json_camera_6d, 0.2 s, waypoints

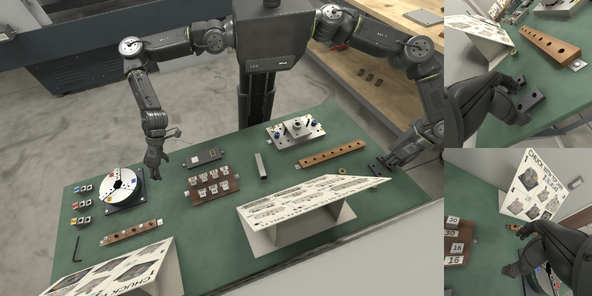R -230 82 771, 8 55 83, -28 81 -51, 65, tips 13 0 104, 20 78 105, 5 78 105, -8 34 56, -18 33 50. L 714 55 841, 8 56 83, 91 -38 17, 48, tips 13 -9 104, 20 -71 106, 5 -69 105, -9 -33 55, -18 -33 50. Base. Camera 815, -8 -56 -83
{"right": {"position": [-0.230, 0.082, 0.771], "rotation": [0.956, 0.191, -0.224, -0.283, 0.810, -0.514], "gripper": 0.065, "thumb": [0.013, 0.000, 0.104], "index": [0.020, 0.078, 0.105], "middle": [0.005, 0.078, 0.105], "ring": [-0.008, 0.034, 0.056], "little": [-0.018, 0.033, 0.050]}, "left": {"position": [0.714, 0.055, 0.841], "rotation": [-0.408, -0.737, 0.539, 0.909, -0.382, 0.166], "gripper": 0.048, "thumb": [0.013, -0.009, 0.104], "index": [0.020, -0.071, 0.106], "middle": [0.005, -0.069, 0.105], "ring": [-0.009, -0.033, 0.055], "little": [-0.018, -0.033, 0.050]}, "base": [0.000, 0.000, 0.000]}

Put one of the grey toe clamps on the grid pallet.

{"right": {"position": [-0.230, 0.082, 0.771], "rotation": [0.956, 0.191, -0.225, -0.282, 0.810, -0.513], "gripper": 0.065, "thumb": [0.013, 0.000, 0.104], "index": [0.020, 0.079, 0.105], "middle": [0.005, 0.078, 0.105], "ring": [-0.008, 0.034, 0.056], "little": [-0.018, 0.033, 0.050]}, "left": {"position": [0.715, 0.063, 0.852], "rotation": [-0.420, -0.731, 0.537, 0.904, -0.391, 0.174], "gripper": 0.040, "thumb": [0.013, -0.014, 0.104], "index": [0.020, -0.067, 0.106], "middle": [0.005, -0.064, 0.105], "ring": [-0.009, -0.033, 0.055], "little": [-0.018, -0.033, 0.050]}, "base": [0.000, 0.000, 0.000]}
